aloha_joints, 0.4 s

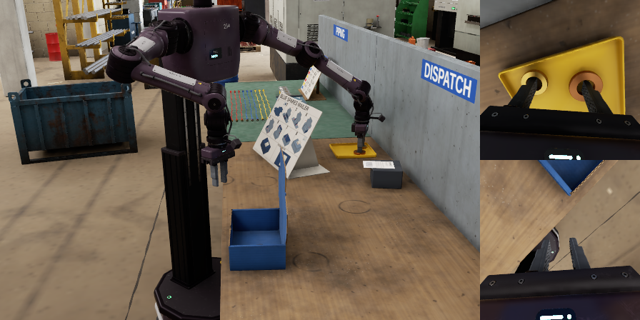R joints 72 68 -99 111 -67 -16 131, 381 -301 152, 0 0 -100, 0 -100 0, 30. L joints 54 49 -109 23 -45 28 100, 416 624 18, 0 0 -100, 34 -94 0, 73. Torso joints 907. Base. Camera 1421 -1394 759, -62 71 -34, 76 65 -4
[0.949, 0.855, -1.900, 0.395, -0.788, 0.497, 1.737, 0.66, 1.258, 1.180, -1.735, 1.931, -1.177, -0.272, 2.278, 0.28, 0.907, 0.000, 0.000, 0.000]

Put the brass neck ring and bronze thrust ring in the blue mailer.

[0.946, 0.843, -1.909, 0.377, -0.786, 0.509, 1.740, 0.20, 1.258, 1.179, -1.735, 1.931, -1.177, -0.272, 2.278, 0.28, 0.907, 0.000, 0.000, 0.000]
